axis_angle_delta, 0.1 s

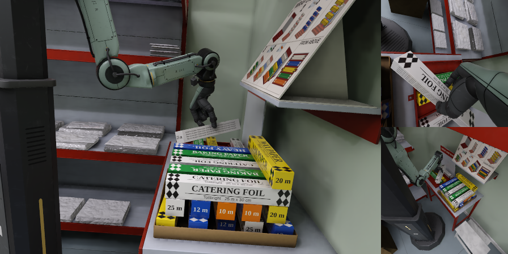R 497 -214 953, 16 -48 -86, 23 87 -44, 24, tips 20 28 148, 19 88 150, 8 54 76, -13 52 67. Base. Camera -382 -790 1210, 77 59 -25, 62 -78 7

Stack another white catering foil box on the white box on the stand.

position: 4.2 -0.8 -1.0; rotation: -0.15 0.07 0.99 13.7; gripper: 0.9; thumb: 0.1 1.4 -0.3; index: 0.2 -1.5 -0.3; middle: 0.0 0.0 0.1; ring: 0.0 0.0 0.0
base: 0.0 0.0 0.0
